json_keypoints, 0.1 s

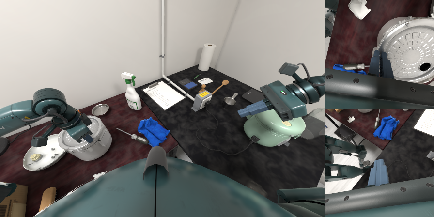R 336 -287 296, 11 70 -71, 99 -17 -1, 0. L 331 289 167, 1 1 -100, 66 75 1, 4. Base. Head -2 47. Camera 109 -4 578, 68 -3 -74, -4 -100 0
{"right": {"points": [322.1, -370.8, 380.6, 325.9, -285.5, 295.7, 345.6, -288.9, 295.6]}, "left": {"points": [330.4, 287.7, 286.7, 339.1, 298.3, 166.9, 323.2, 280.4, 166.5]}, "base": [0.0, 0.0, 0.000], "head": [-0.044, 0.827]}

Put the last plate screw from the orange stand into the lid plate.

{"right": {"points": [322.2, -370.8, 380.5, 324.4, -285.2, 295.6, 347.2, -289.1, 295.5]}, "left": {"points": [330.3, 288.5, 287.7, 342.4, 303.0, 168.0, 319.9, 277.6, 167.4]}}
